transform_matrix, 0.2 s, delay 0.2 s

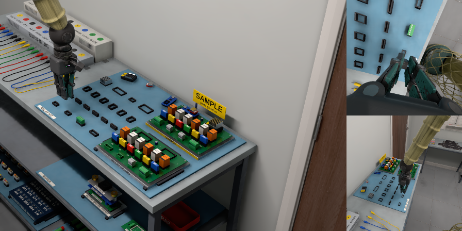R 626 -190 105, -1 1 -100, -100 5 1, 14. Base. Camera -365 -1565 1147, 63 54 -56, 68 -73 6
matrix: -0.052 -0.999 -0.007 0.626 -0.999 0.052 0.005 -0.190 -0.005 0.007 -1.000 0.105; gripper: 0.014
base: 0.000 0.000 0.000

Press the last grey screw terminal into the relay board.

matrix: -0.051 -0.999 -0.005 0.613 -0.999 0.051 -0.002 -0.289 0.002 0.005 -1.000 0.105; gripper: 0.000
